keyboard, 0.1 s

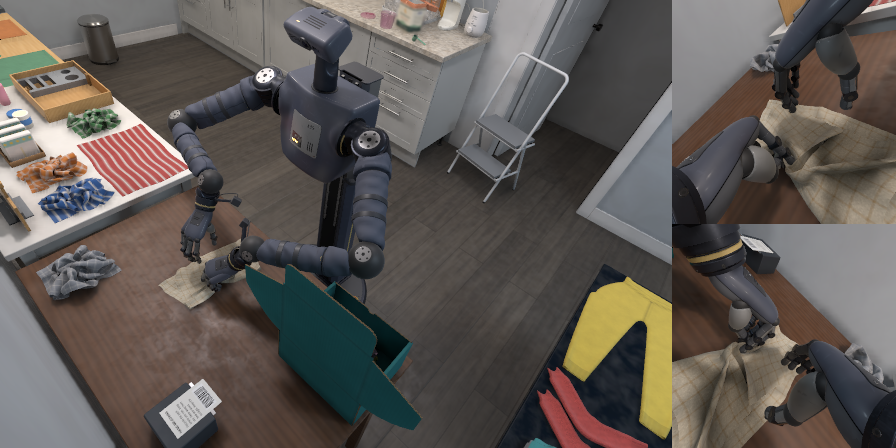R -303 995 823, 8 100 -4, -42 0 -91, 67, tips 15 6 125, 21 87 125, 4 88 125, -13 88 122, -27 89 109. L -245 1030 748, -3 98 21, 98 -1 19, 0, tips 6 -51 119, 21 -43 123, 4 -65 123, -13 -51 122, -28 -53 110. Base. Camera 1057, 8 71 70, 99 -11 0

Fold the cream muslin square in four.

R> d2 f3 s3 e2 L> i1 e1
